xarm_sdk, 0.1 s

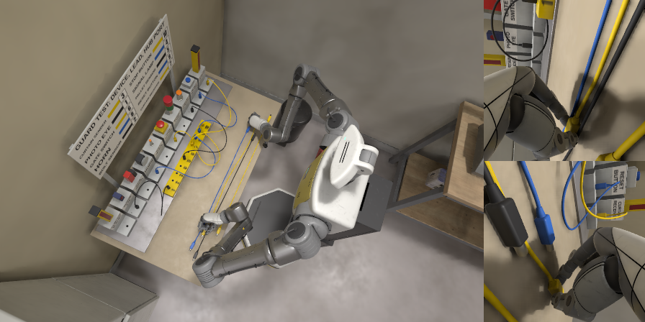R 438 -401 18, 3 -71 -70, 100 0 5, 1, tips 16 37 133, 23 61 135, 6 47 77, -11 44 69. L 436 303 17, 3 71 -71, -100 0 -5, 1, tips 16 -37 134, 18 -61 135, 7 -47 78, -11 -43 69. Base. Camera 341 439 1580, 4 -34 -94, -91 -40 10
right.set_servo_cartesian([438.1, -400.9, 18.5, 176.3, 45.2, 87.6])
right.set_gripper_position(5)
right.move_thumb(16.4, 37.0, 133.3)
right.move_index(22.7, 60.7, 135.0)
right.move_middle(6.4, 46.9, 76.8)
right.move_ring(-10.8, 43.9, 68.8)
left.set_servo_cartesian([435.6, 302.8, 17.1, -176.2, 45.0, -87.1])
left.set_gripper_position(12)
left.move_thumb(16.3, -36.6, 133.9)
left.move_index(18.0, -61.4, 135.3)
left.move_middle(6.5, -47.0, 77.7)
left.move_ring(-10.6, -43.5, 69.0)
base.move(0.0, 0.0, 0.0)

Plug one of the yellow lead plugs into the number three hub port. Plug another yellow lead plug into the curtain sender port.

right.set_servo_cartesian([438.4, -400.0, 18.6, 176.6, 45.0, 87.8])
right.set_gripper_position(0)
right.move_thumb(20.1, 68.1, 119.3)
right.move_index(23.2, 31.5, 119.5)
right.move_middle(7.4, 47.0, 73.8)
right.move_ring(-10.8, 43.9, 66.6)
left.set_servo_cartesian([436.4, 301.9, 19.0, -176.2, 45.1, -87.2])
left.set_gripper_position(0)
left.move_thumb(20.2, -69.7, 119.0)
left.move_index(23.8, -29.2, 118.4)
left.move_middle(6.5, -47.1, 75.5)
left.move_ring(-10.6, -43.5, 66.1)
